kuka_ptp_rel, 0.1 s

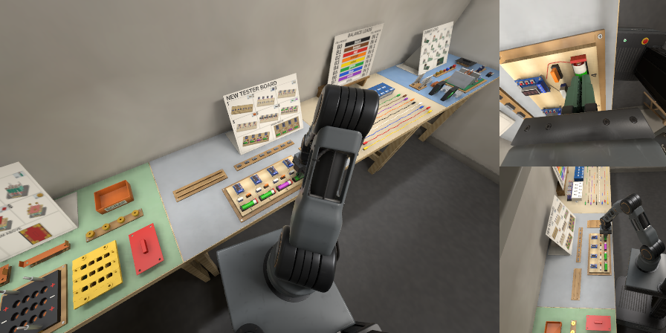R joints 35 37 115 0 28 43, 396 -235 53, 0 -1 -100, -98 -21 0, 4. Torso joints 526. Base. Head -19 53. Camera 10 143 746, 57 -20 -80, -32 -95 0

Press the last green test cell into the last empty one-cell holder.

PTP_REL {A1 0.00, A2 0.20, A3 0.02, A4 0.00, A5 -0.23, A6 -0.01}
GRIP(6.8)
